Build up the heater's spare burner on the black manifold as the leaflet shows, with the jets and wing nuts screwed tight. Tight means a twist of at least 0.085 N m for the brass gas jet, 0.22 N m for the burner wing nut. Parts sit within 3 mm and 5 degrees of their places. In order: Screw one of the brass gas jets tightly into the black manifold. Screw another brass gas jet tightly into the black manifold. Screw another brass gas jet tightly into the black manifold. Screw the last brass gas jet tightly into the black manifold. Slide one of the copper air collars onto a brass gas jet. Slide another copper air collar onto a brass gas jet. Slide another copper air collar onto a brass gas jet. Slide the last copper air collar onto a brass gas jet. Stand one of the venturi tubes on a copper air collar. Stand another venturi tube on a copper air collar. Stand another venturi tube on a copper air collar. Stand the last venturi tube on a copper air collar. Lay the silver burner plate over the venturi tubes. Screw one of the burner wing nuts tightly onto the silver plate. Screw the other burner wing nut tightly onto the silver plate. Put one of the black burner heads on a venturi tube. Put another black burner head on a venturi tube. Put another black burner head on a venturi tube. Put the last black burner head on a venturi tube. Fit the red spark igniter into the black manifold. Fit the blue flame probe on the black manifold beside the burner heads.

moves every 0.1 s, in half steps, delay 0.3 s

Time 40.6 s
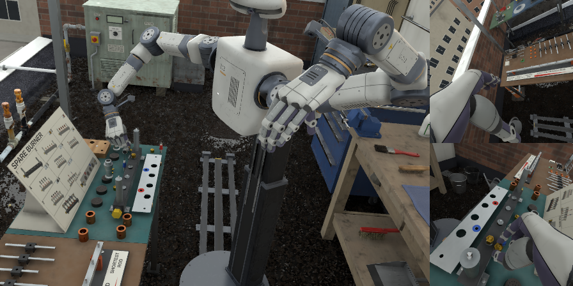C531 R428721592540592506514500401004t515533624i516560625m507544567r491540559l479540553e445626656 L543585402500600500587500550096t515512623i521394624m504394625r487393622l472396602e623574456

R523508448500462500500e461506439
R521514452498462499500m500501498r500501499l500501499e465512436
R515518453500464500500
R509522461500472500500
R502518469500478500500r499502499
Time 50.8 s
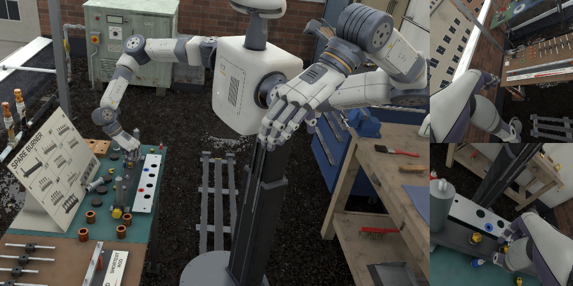C531 R434728576500600500599500485008t515530624i515563625m506544574r490540566l478539559e432630634 L543585403500600500587500550096t515512623i521394624m504394625r487393622l472396602e623574456

R534502529
R519500564
R489500559t502501500
R468502528t507506500
R465500473
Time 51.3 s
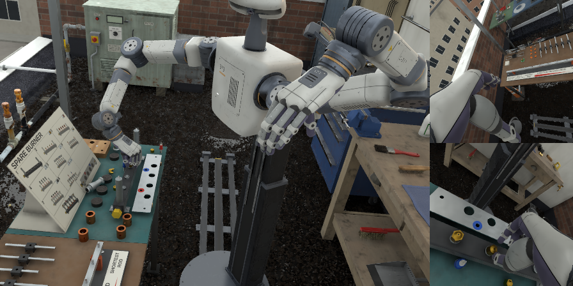C531 R437728570499600500599501485011t510527624i515563625m506544574r490540566l478539559e431631630 L543586401500600500587500550096t515512623i521394624m504394625r487393622l472396602e623574456

R481500436t500501500
R512500442
R530498469
R535502527
R519500564
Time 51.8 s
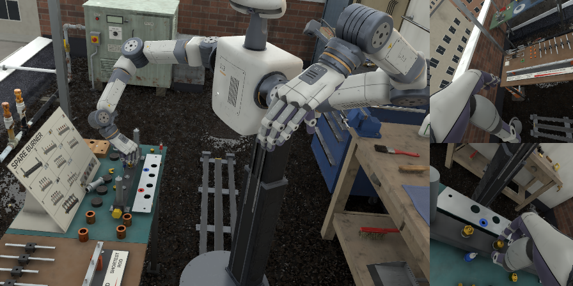C531 R433728569500600500599500485010t515531624i515567626m506544574r490540566l478539559e431631629 L543585402500600500587500550096t515512623i521394624m504394625r487393622l472396602e623574456

R488500560
R470502529t508505500e501496505
R465500473t503503500e487502467
R479502440t501501500e481508448
R503502463
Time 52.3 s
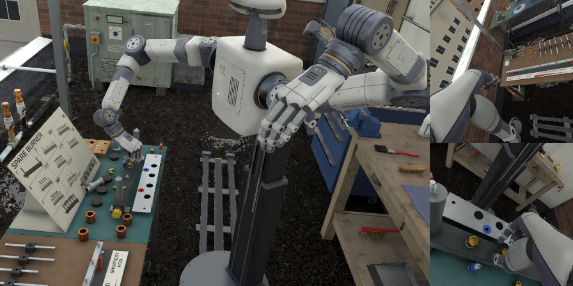C531 R436728576500600500599500485009t514529624i515563625m506544574r490540566l478539559e432630634 L543585402500600500587500550096t515512623i521394624m504394625r487393622l472396602e623574456

R513500494t499500500
R517502519i500496499
Ri500498500
Ri500500501
Ri500501500
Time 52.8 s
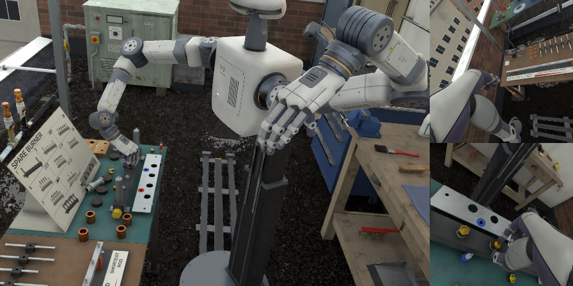C531 R435729570500600501599500485008t515531624i515564625m506544574r490540566l478539559e430631629 L543586401500600500587500550096t515512623i521394624m504394625r487393622l472396602e623574456

hold
hold
hold
R500500500
hold
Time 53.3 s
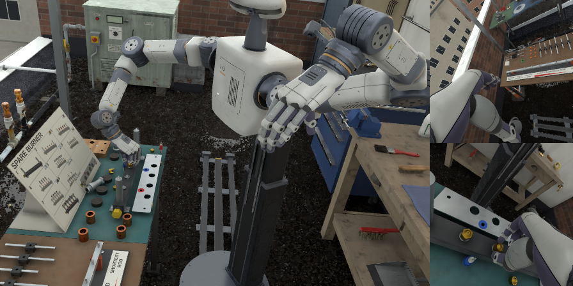C531 R435729571500600500599500485008t515531625i515563625m506544574r490540566l478539559e431631631 L543585401500600500587500550096t515512623i521394624m504394625r487393622l472396602e623574456

hold
hold
Rt500505500i500496500
hold
Rt500503500i500496500
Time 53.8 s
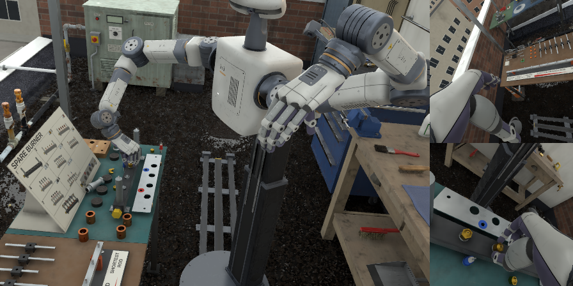C531 R435729571500600500599500485008t515531625i515563625m506544574r490540566l478539559e431631630 L543585402500600500587500550096t515512623i521394624m504394625r487393622l472396602e623574456

Rt500505498i500496499
Rt501513495i502489496m500500497r500500498l501501498
Rt502520493i503482493r500500497
R500500500500502500500t502520493i503482493m500500497l501501497
R500500500500514500500i503482493m500500497r500500497
R500500500500526500500m500500497r500500497l500500498
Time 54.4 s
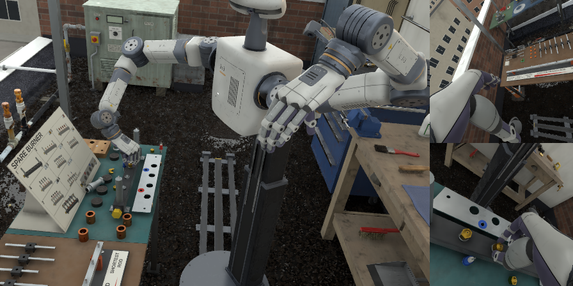C531 R435729571500600500599500485004t515533624i515561625m506544573r490540565l478539559e431631630 L543585402500600500587500550096t515512623i521394624m504394625r487393622l472396602e623574456

R500500500500532500500m500500497l500500498
R500500500500532500500m500500497r500501497l500500498
R500500500500532500500
R500498500500534500500m500500497r500501497l500501498
R498498499499534502500
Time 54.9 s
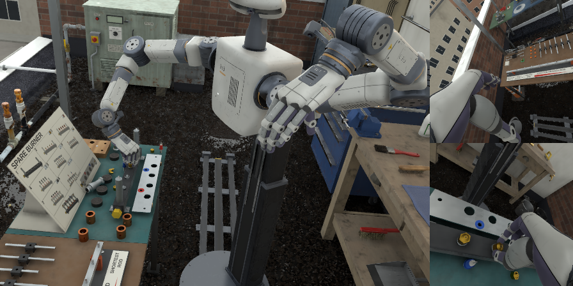C531 R435729571500600501595500470003t514534624i516560625m506544569r490540561l479540555e432631634 L543585402500600500587500550096t515512623i521394624m504394625r487393622l472396602e623574456

R498500499497534501500t506520493m500500497r500501498l500501498
R498500499498534499500
R498500499500532500500
R498500499500524500500t509519493m500501499r500501499
R498498499500516500500
